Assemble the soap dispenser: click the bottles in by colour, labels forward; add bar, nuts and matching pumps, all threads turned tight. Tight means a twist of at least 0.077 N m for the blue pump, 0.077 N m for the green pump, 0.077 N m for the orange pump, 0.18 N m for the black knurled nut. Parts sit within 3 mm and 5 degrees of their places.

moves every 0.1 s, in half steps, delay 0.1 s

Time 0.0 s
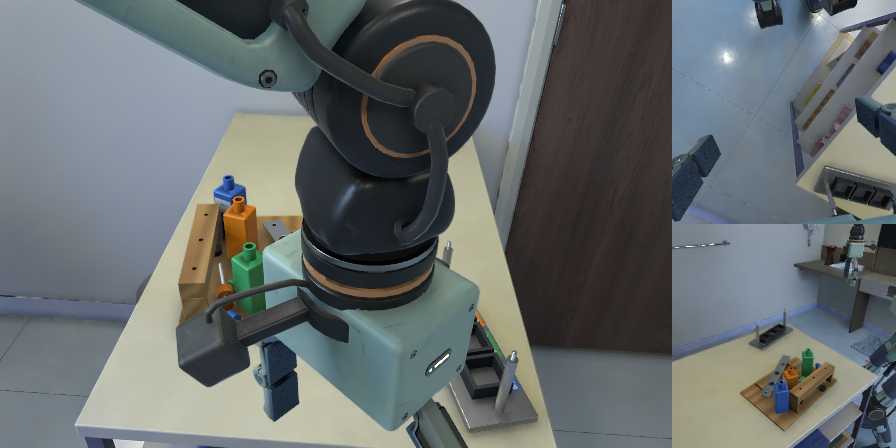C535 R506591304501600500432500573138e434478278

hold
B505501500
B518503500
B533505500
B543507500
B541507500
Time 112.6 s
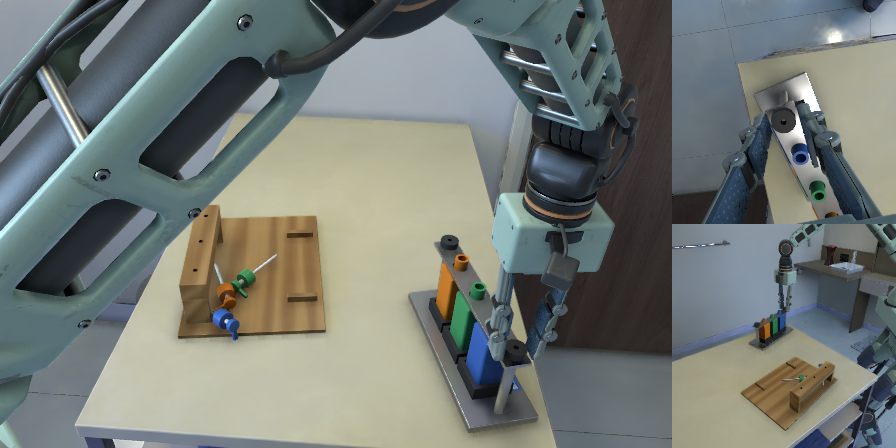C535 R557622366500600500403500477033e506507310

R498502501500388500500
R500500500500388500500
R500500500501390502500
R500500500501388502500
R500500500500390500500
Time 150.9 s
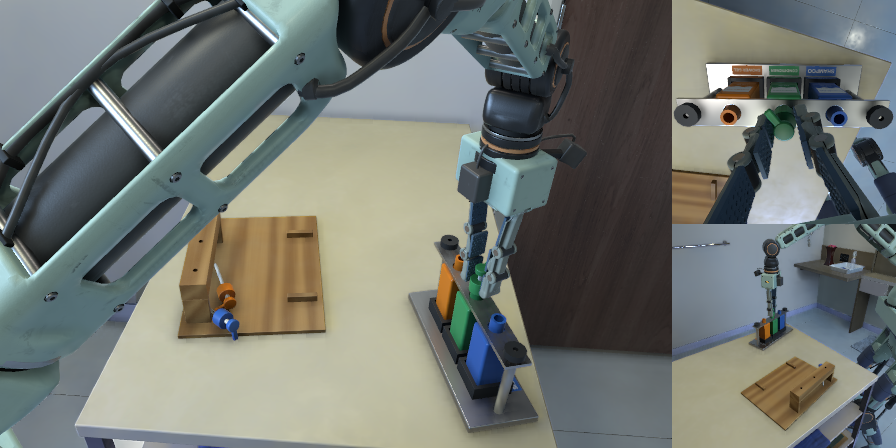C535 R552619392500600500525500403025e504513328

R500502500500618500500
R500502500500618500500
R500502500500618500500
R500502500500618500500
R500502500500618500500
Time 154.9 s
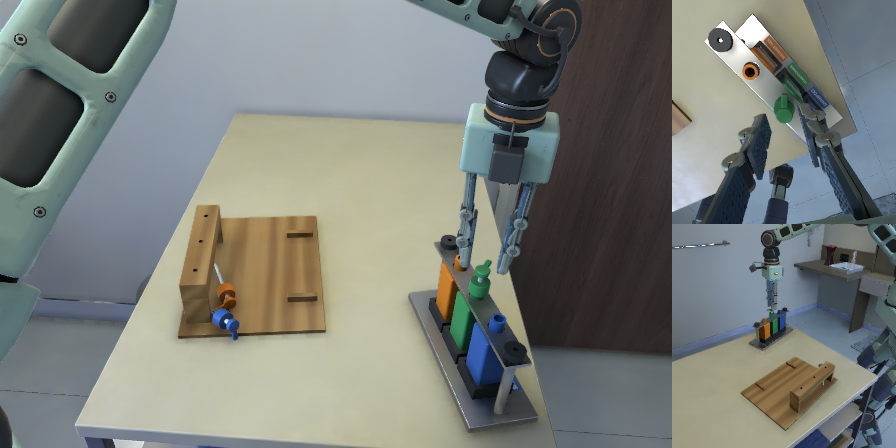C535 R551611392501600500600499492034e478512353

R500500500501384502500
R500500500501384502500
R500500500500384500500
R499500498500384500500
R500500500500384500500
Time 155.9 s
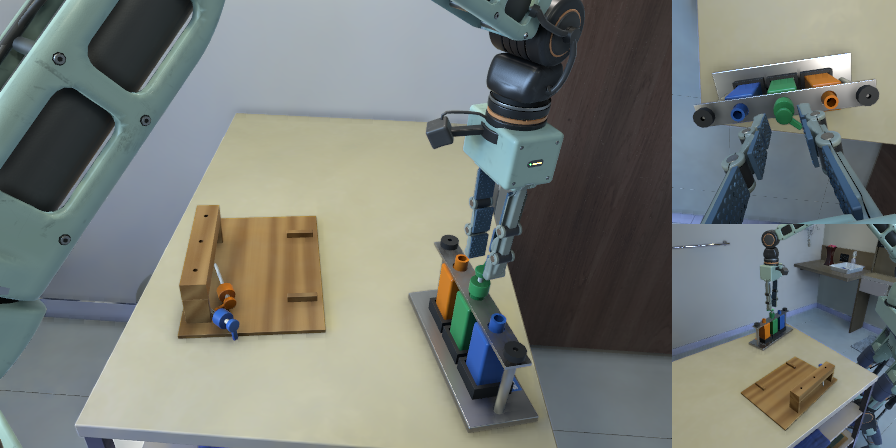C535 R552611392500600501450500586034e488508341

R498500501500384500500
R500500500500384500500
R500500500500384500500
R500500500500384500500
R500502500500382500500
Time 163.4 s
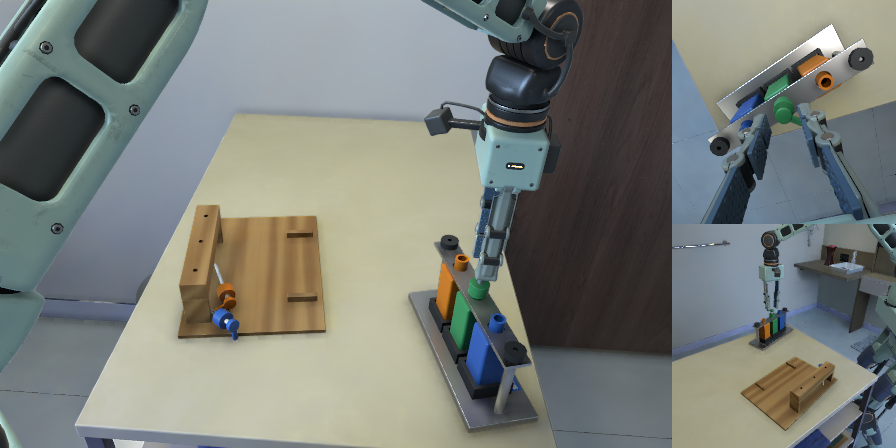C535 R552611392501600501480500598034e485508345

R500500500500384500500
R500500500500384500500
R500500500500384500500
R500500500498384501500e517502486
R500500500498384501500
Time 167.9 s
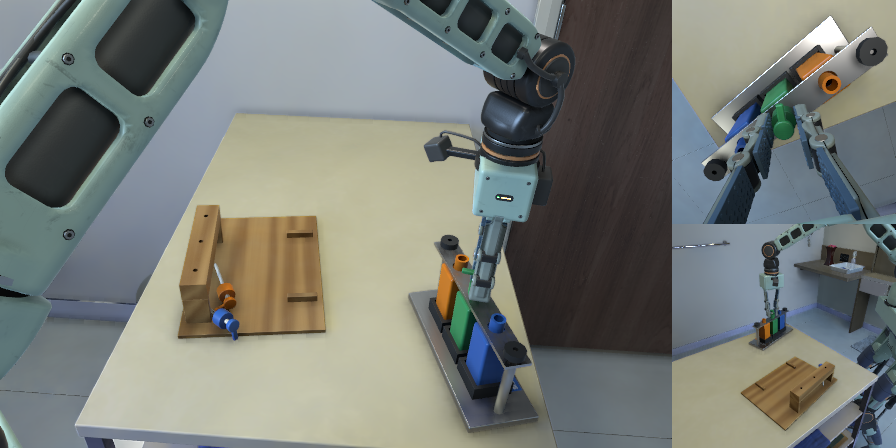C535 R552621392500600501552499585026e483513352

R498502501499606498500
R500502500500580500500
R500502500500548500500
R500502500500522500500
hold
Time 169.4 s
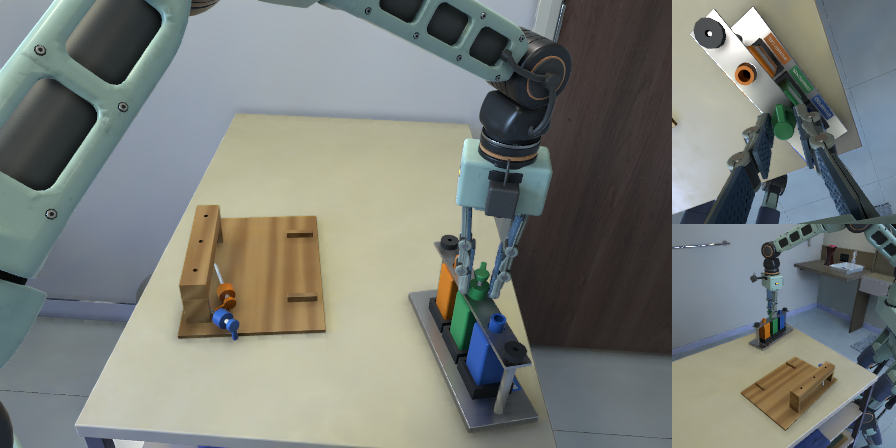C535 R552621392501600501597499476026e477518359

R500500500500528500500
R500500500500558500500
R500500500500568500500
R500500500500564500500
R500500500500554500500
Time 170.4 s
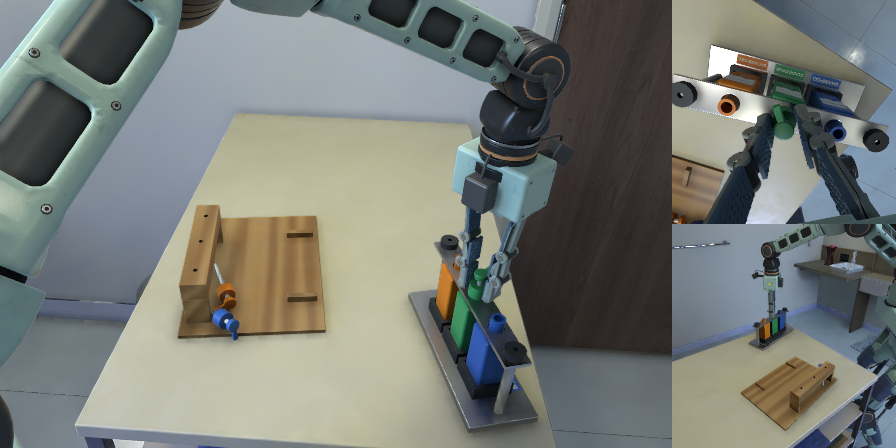C535 R551621392501600501565500424026e474520362

hold
R500500500500502500510
R500500500500502500509
hold
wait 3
R500486500
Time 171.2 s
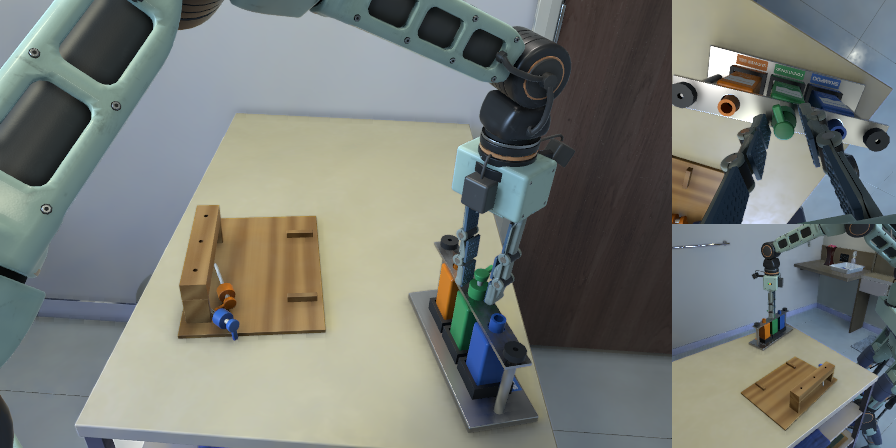C535 R551621392501600501564500423035e474520362

R500468500
R500448500500494500500
R496442501501484502500
R474450501506466505500
R450468502515448511500
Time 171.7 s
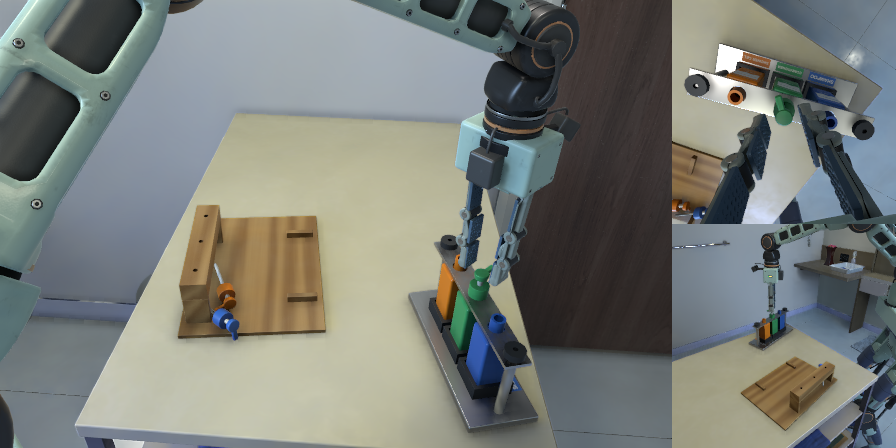C535 R551610392500600502570501429035e472514358

R420502501526438516500e490446455
R398536502536434519500e498452452
R386554503543434518500e511460450
R384556502548436515500
R384558502551440510500
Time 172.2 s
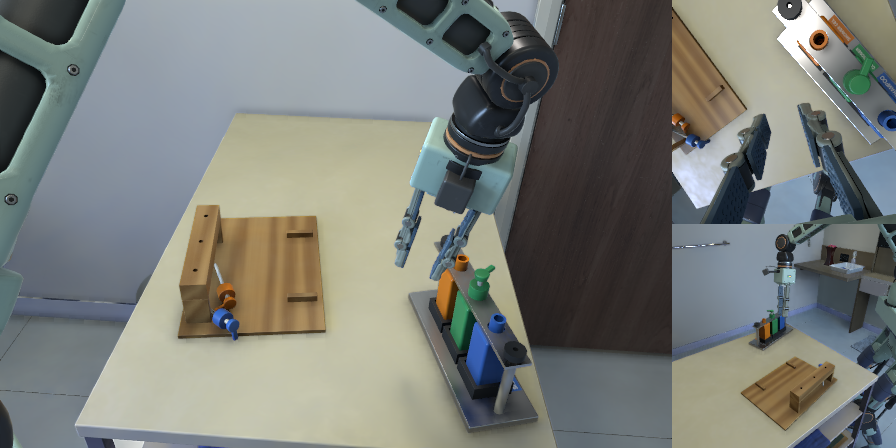C535 R526616393479594526595525484035e473502345

R384560502555442508500
R384558502557444504500
R384560502560446501500
R385558501562450497500e570548501
R388558502564456493500e574566511
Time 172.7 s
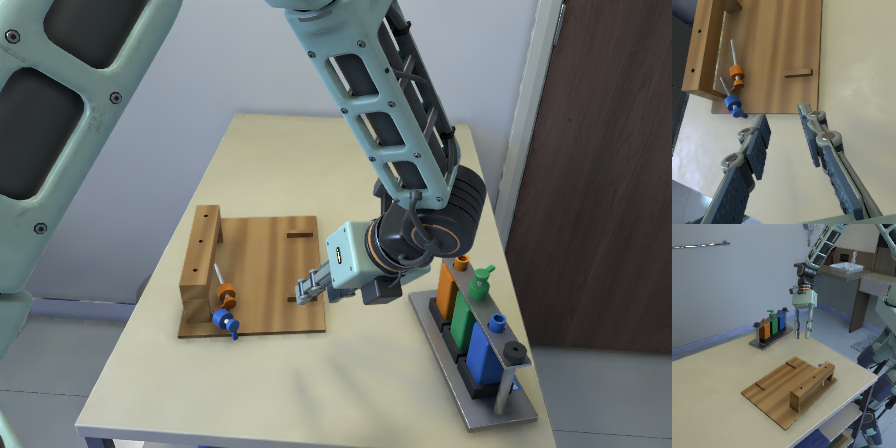C535 R491634394454570555584516552035e488506340

R404548503559466492500e568572513
R421540500550474494500
R448528500534482495500
R467518499520488498500
R486508501509496499500
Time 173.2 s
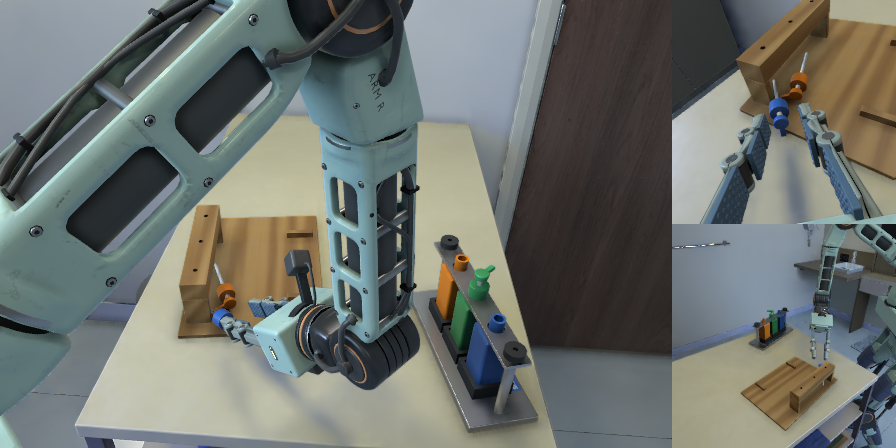C535 R473643394444550566571488569035e501522342

hold
hold
hold
R495504506500498500500
R488510514
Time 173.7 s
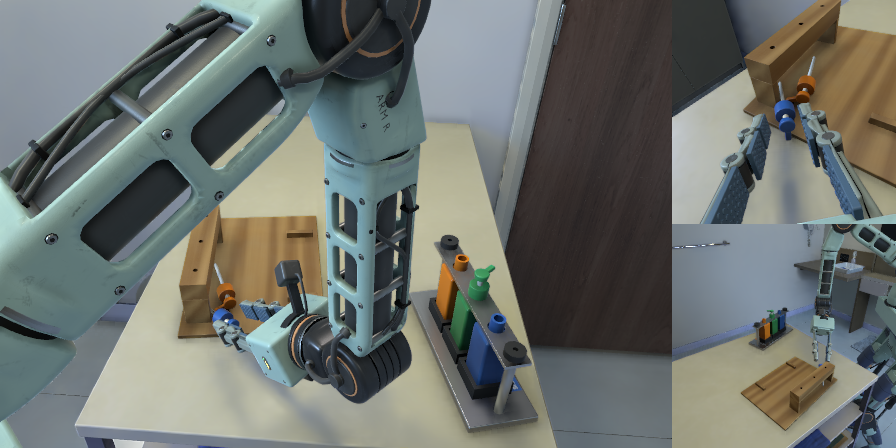C535 R472644395443548567570486570035e502523343

R478518524
R472522530
R477518526
R486512518
R493506507
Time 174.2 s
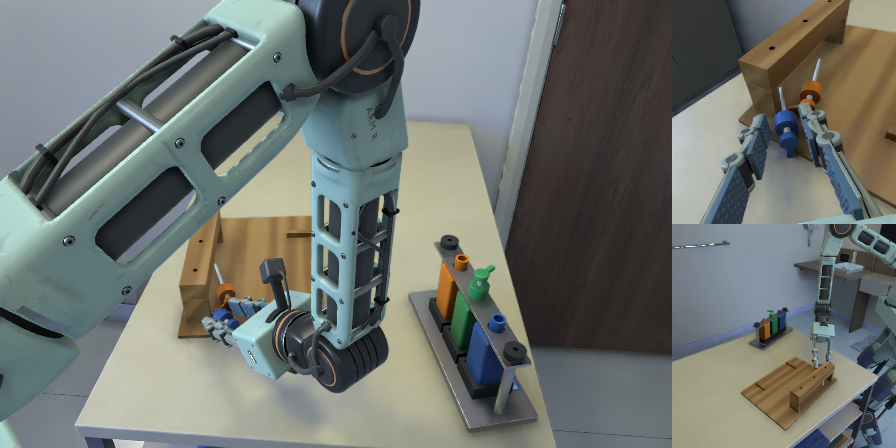C535 R466648401443548566570486570035e501527347

hold
R500500500
R500500500500500500480
hold
hold
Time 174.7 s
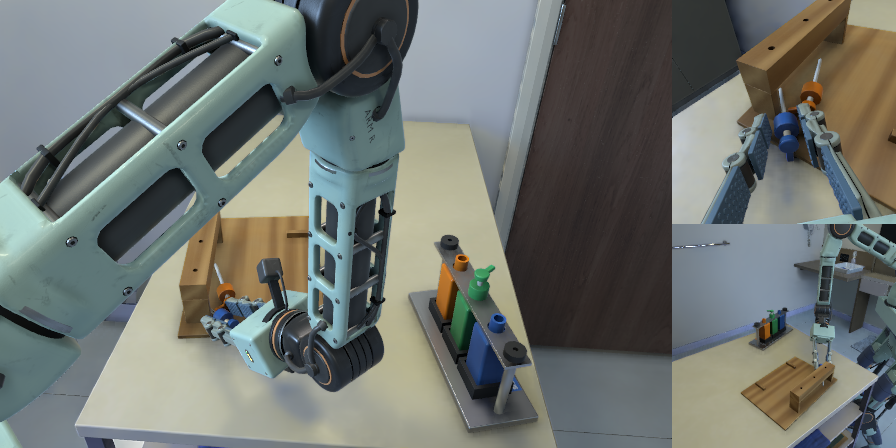C535 R466649401443548566570486570026e501528348

hold
hold
hold
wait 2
R512496489
R524490475
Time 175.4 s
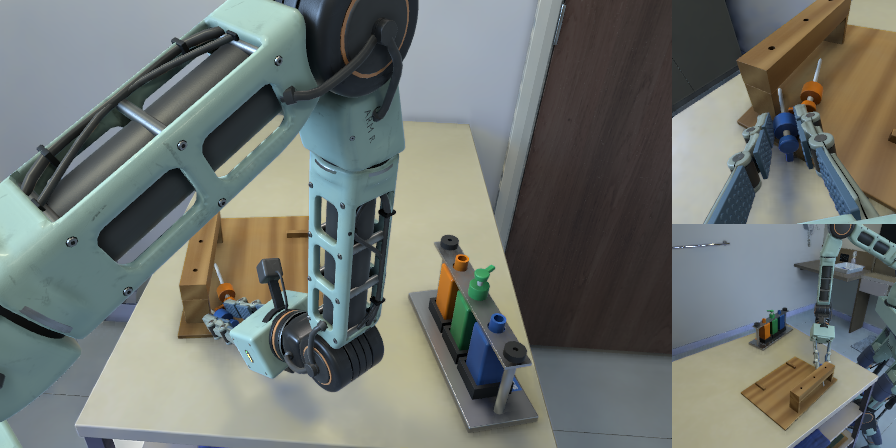C535 R466648400443548566570486570025e501527347

R541486458
R550484449
R543482457500498497500
R529478475503496490500
R529468486504490475500
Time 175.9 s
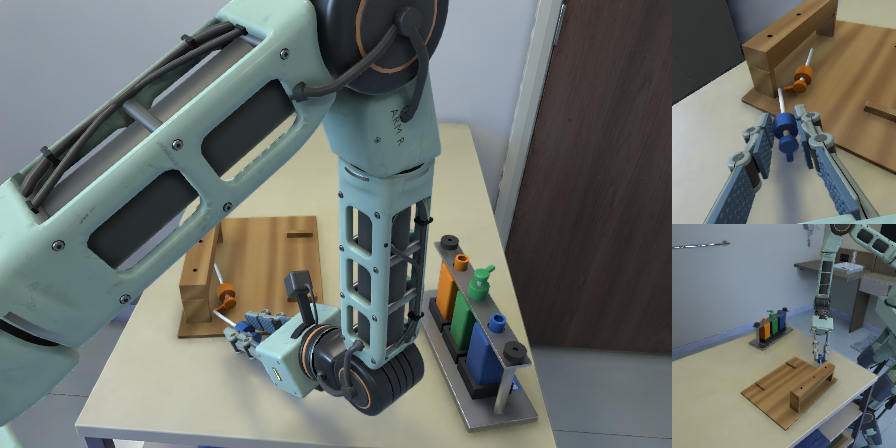C535 R476644390443549566569485570025e503522340

R542456490508484460500
R567444487510474446500
R592438483512466435500
R609434481510460429500e432422463
R618432479508458425500e433432465
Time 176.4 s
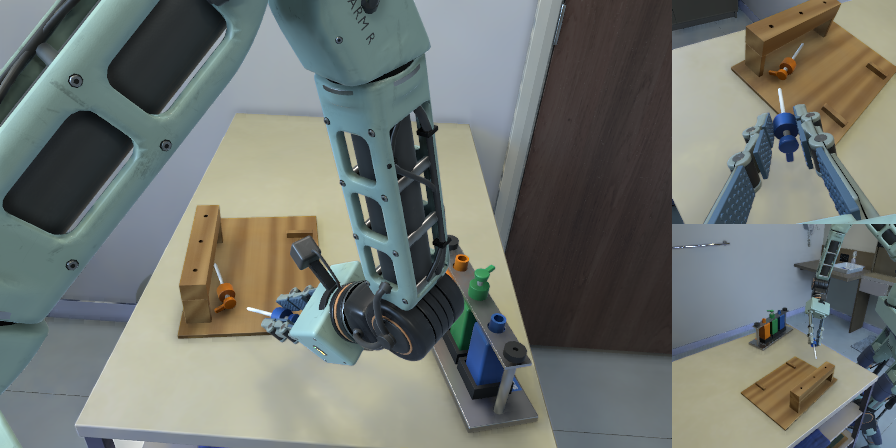C535 R494630386457567560537452580025e488501331

R616434480505454428500
R618432479500450428500
R617434478497448431500
R617434478493446431500
R618434479488446435500
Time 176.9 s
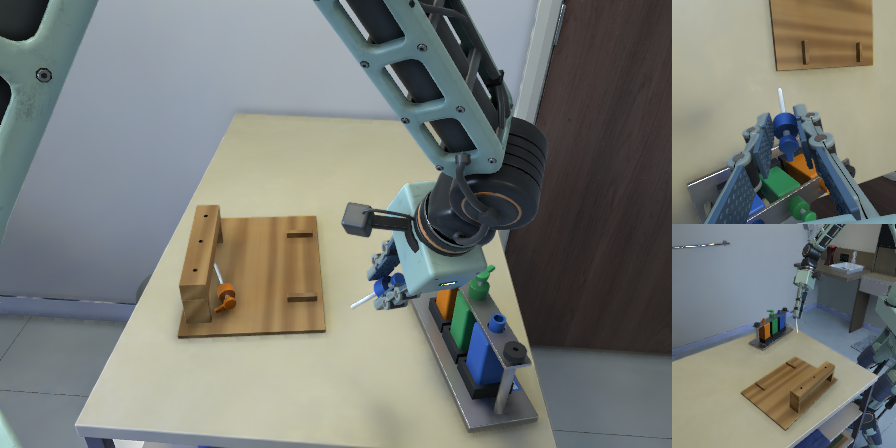C535 R526612380485587547464450579025e476490323

R614436480485446437500
R600454482482448444500
R578472486482452451500
R549496492486466466500
R524510495489478478500
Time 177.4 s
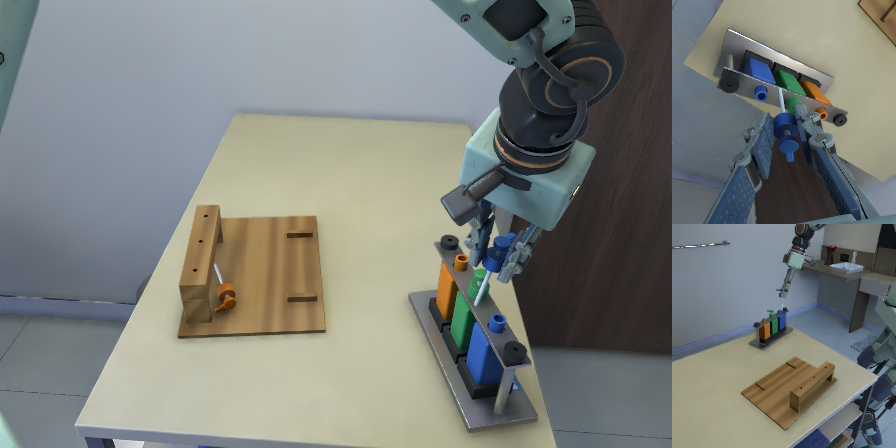C535 R552599375513594533415493553025e473489322

R506512498495490489500
R500506500
hold
hold
R498516501500500503500
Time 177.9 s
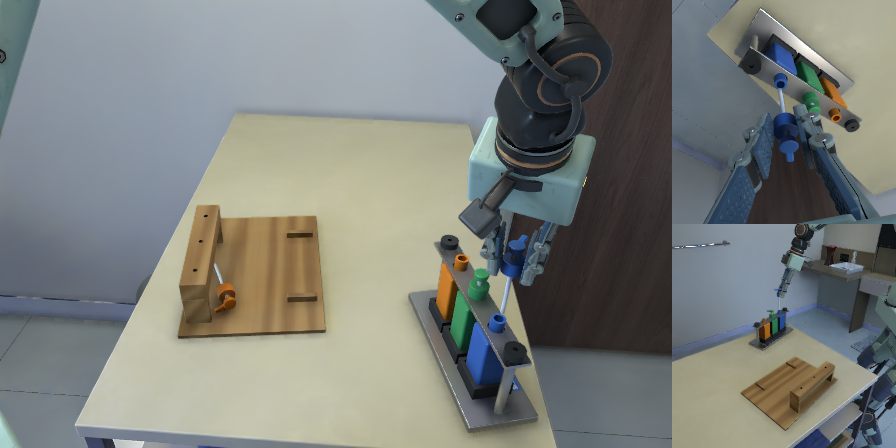C535 R553600375517594531412501547025e473489323

R498534501
R501562502501500502500
R500578500
R499568498
R499544498e519516513
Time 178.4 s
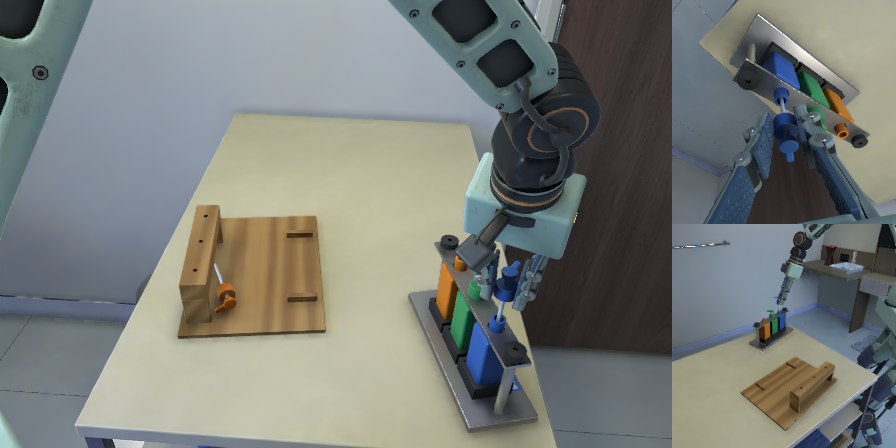C535 R553614375516594531412499547025e481494326

R500522500e507510510
R500512500e503506505
Re501500502
hold
hold
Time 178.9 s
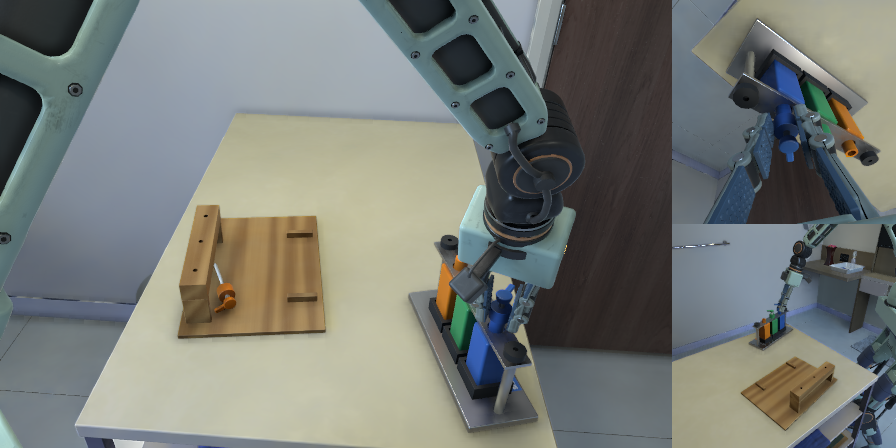C535 R553619375516594531412499547025e482495327

hold
R500504500
R500508500
R500510500
R500510500
R500512500
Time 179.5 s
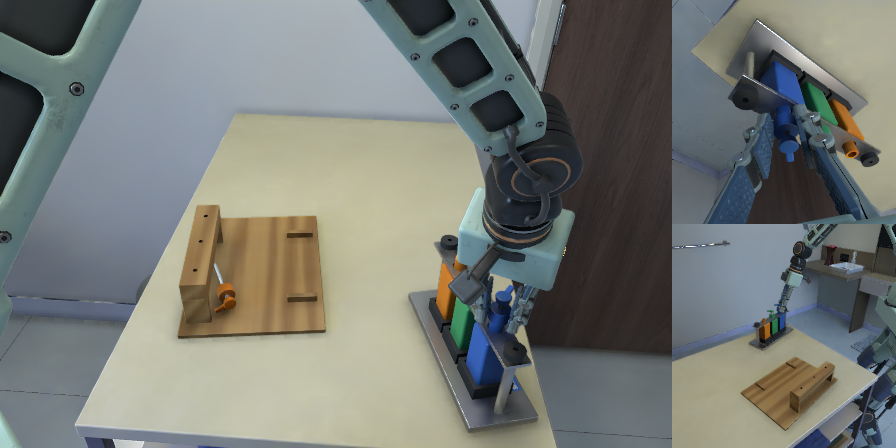C535 R553620375516594531412500547025e482495328

hold
hold
R500502500
R500496500
R500494500
hold
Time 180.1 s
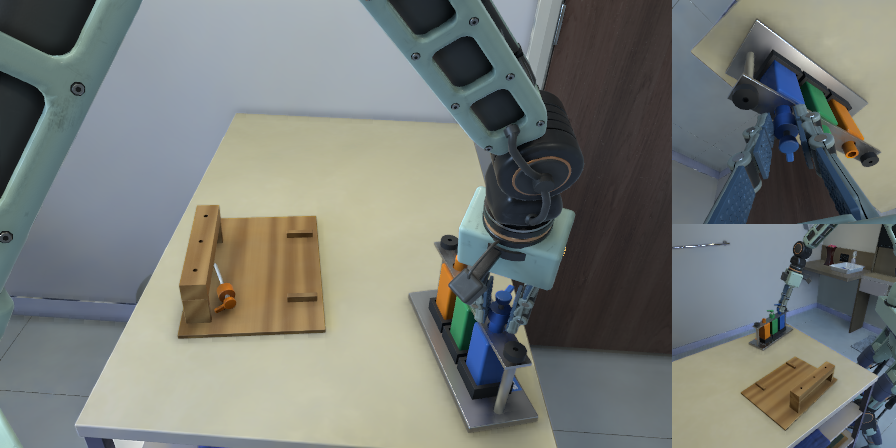C535 R553619375516594531412499547025e482495327

hold
hold
R500504500
R500508500
R500510500
R499510498
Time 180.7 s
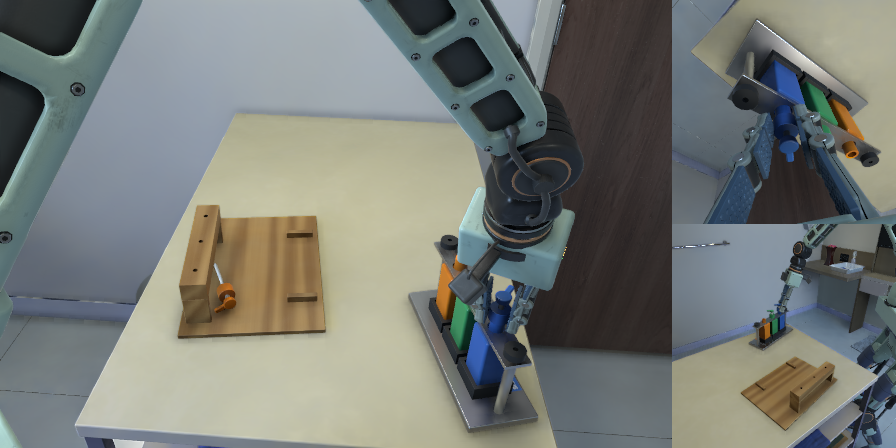C535 R553620375516594531412500547025e482495328

R499512498
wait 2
R500506500
R500502500
R500500500
R501500502
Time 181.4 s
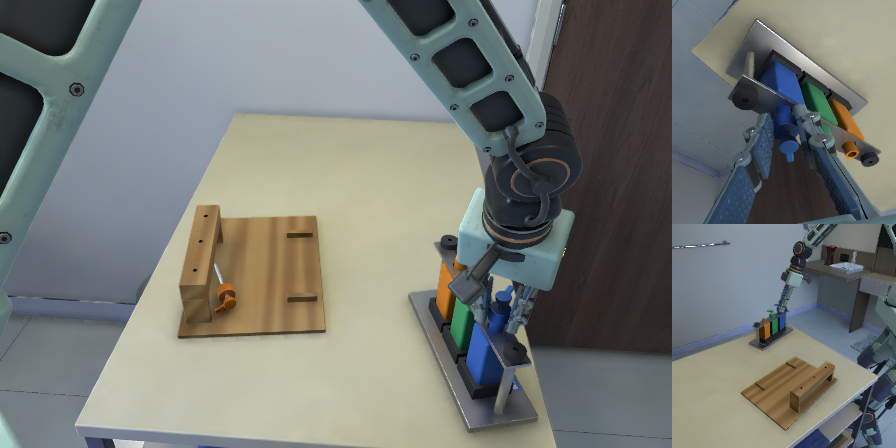C535 R553620375516594531412499547025e482495327

hold
R498500501
hold
R497500500
R499500498
R500500497
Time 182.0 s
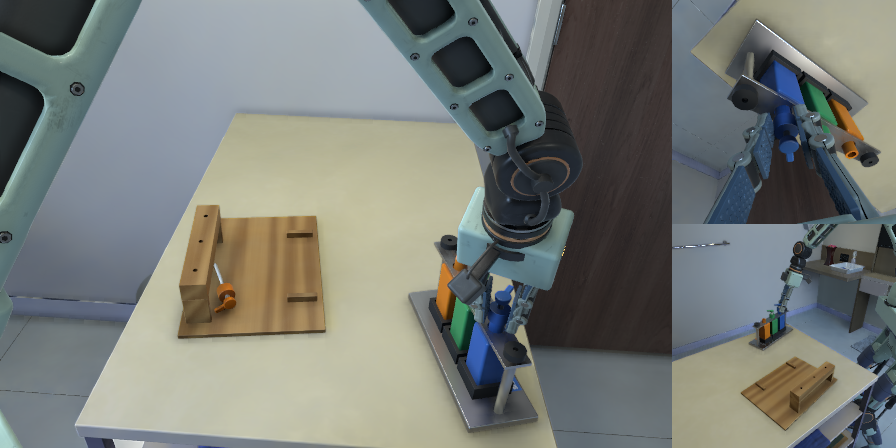C535 R553620375516594531412500547025e482495327

hold
R503500498
hold
R503500500
R502500503
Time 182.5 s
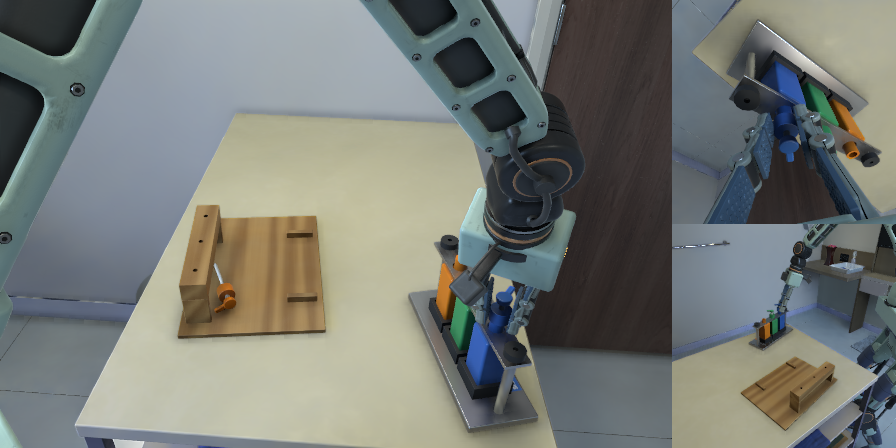C535 R553620375516594531412499547025e482495327

R501500504
R498500504
hold
R496500501
R496500498
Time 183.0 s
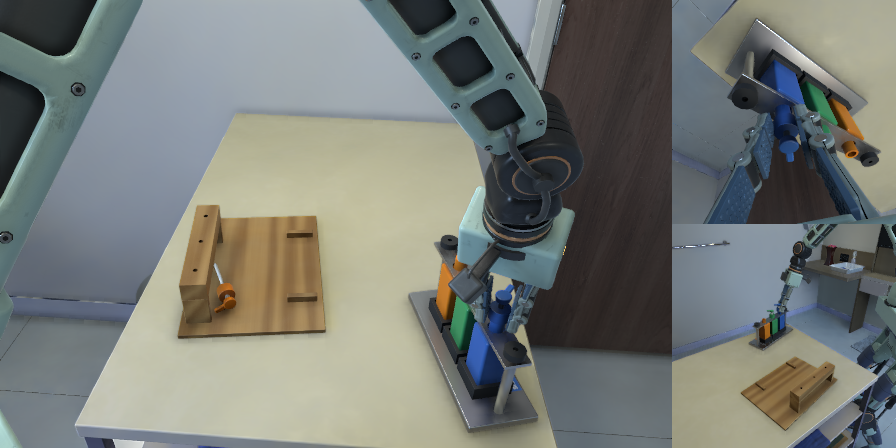C535 R553620375516594531412500547025e482495328

R498500497
R499500496
R502500496
R505500497
R506500501
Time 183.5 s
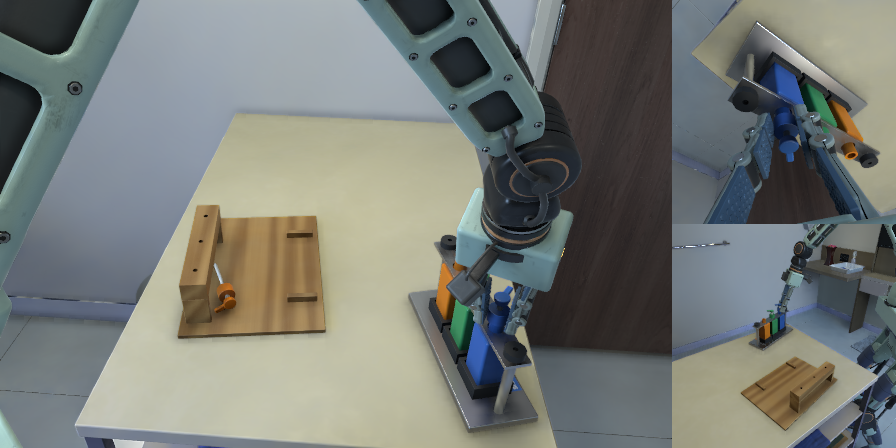C535 R553620374516594531412499547025e482495327

R504500502
R500502503
R497504502
R497506502
R498510501
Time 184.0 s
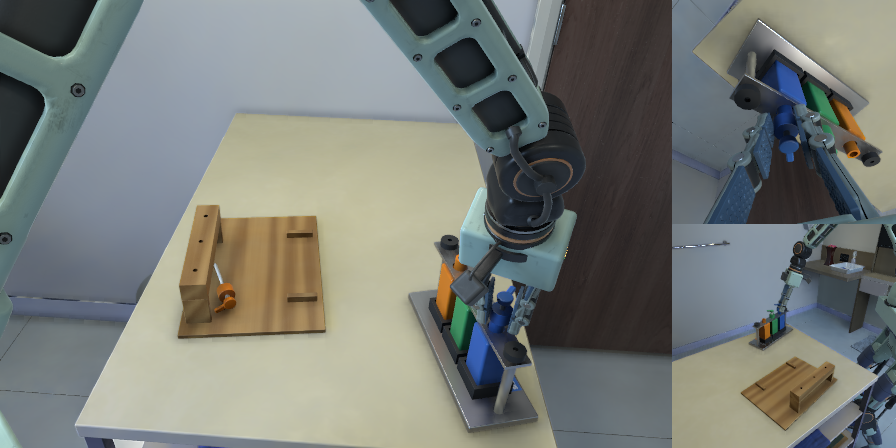C535 R554620375516594531412500547025e482495327

R498512501
hold
hold
R498502501
R498494501
hold
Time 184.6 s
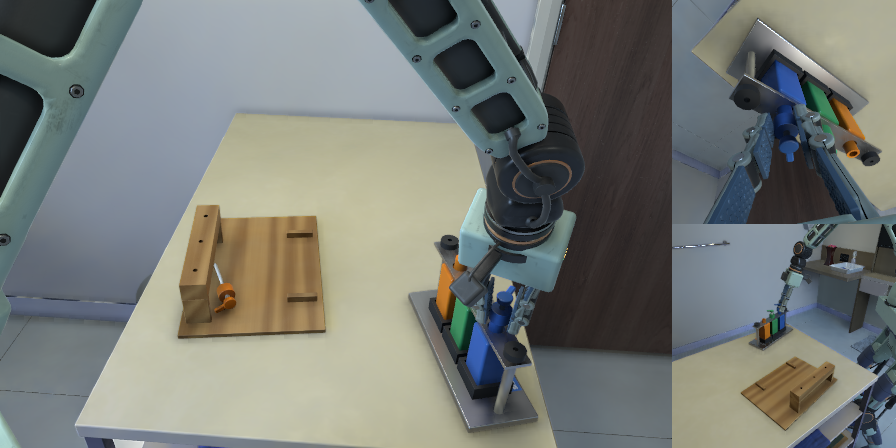C535 R553620375516594531412499547025e482495327

hold
R500498500
hold
hold
hold
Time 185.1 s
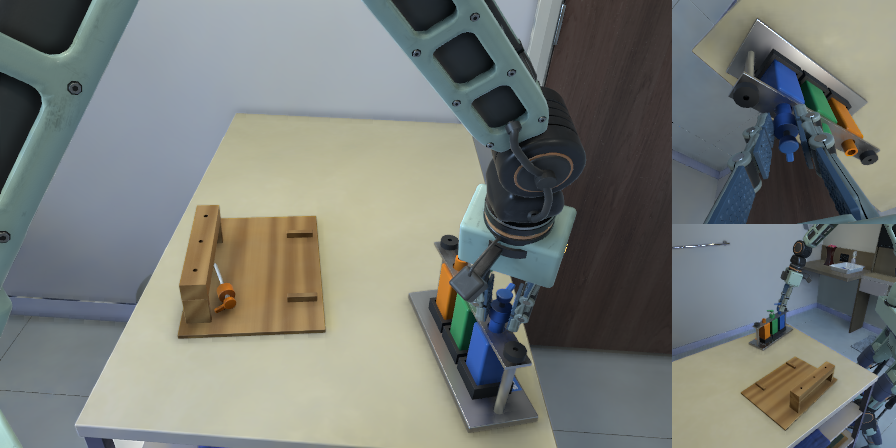C535 R553619375516594531412499547025e482495327

R500506500
R500510500
R500512500
R500512500
hold
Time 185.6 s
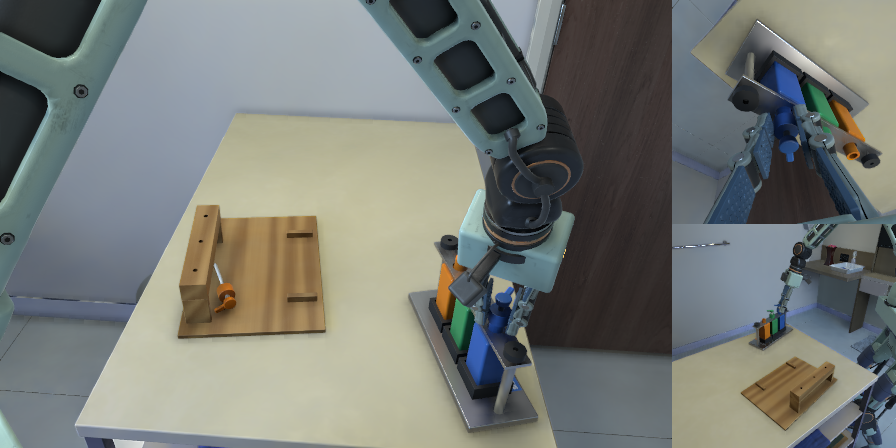C535 R553621375516594531412499547025e483496327

hold
R500504500500500500510
hold
hold
hold
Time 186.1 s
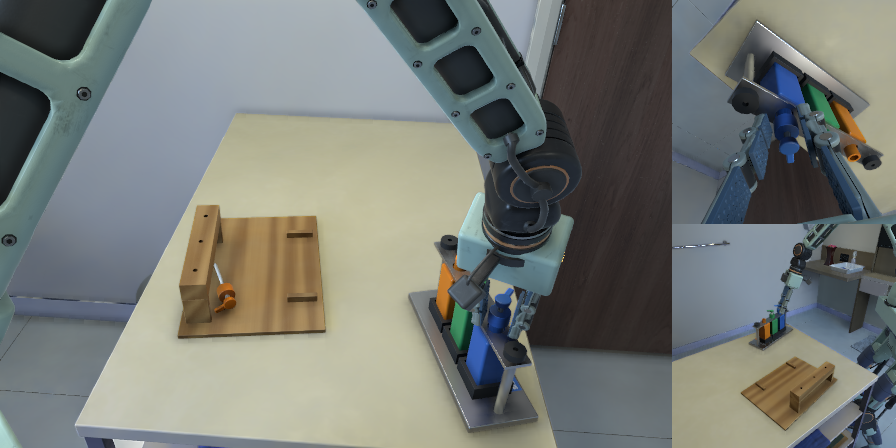C535 R553621375516594531412499547035e483496327

hold
hold
R498490497
R495478494497500502500
R498470497490504507500
R502468503481510514500
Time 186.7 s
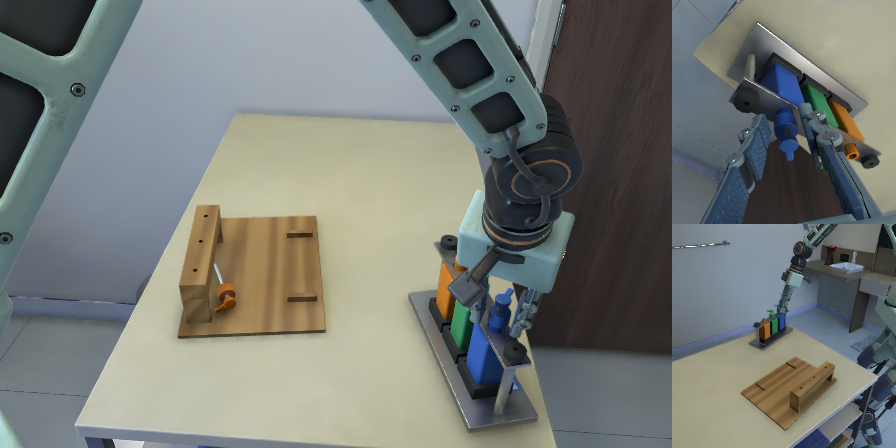C535 R553618374515594529412499548035e481495328

R505466511470516519500
R509464516464518521504
R509470516467514516500
R505482511478510511500
hold
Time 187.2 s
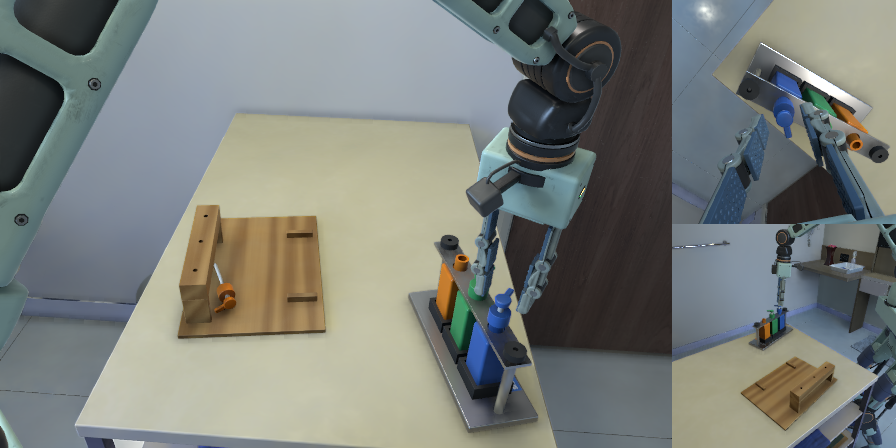C535 R554610377502600503419500559039e481504342

hold
R500500500
hold
hold
hold
R500508500
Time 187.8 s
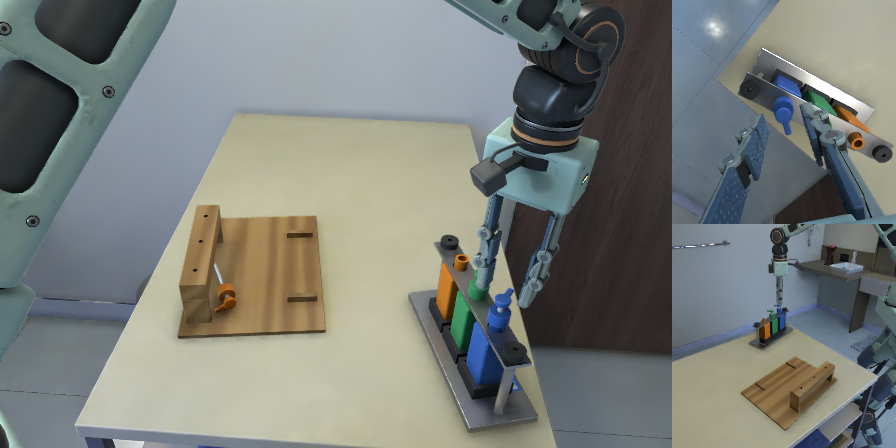C535 R554609378500600501420500560039e481504343

R500520500497500500500
R500536500497502500500e503518518
R501544502e506520518
R501538502500502500500
R502524499
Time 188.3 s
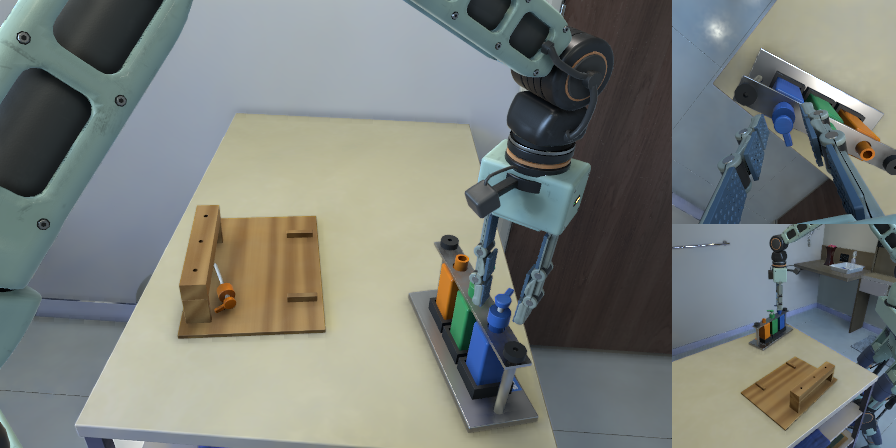C535 R555618378500600500421501561039e483508346

R500512500
hold
hold
R500500500500500500476
hold
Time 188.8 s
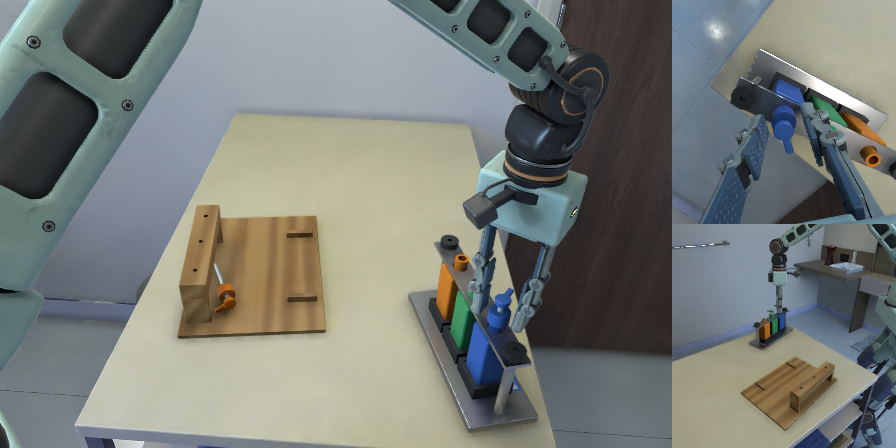C535 R554619378500600500421501561035e483508346

hold
hold
hold
hold
hold
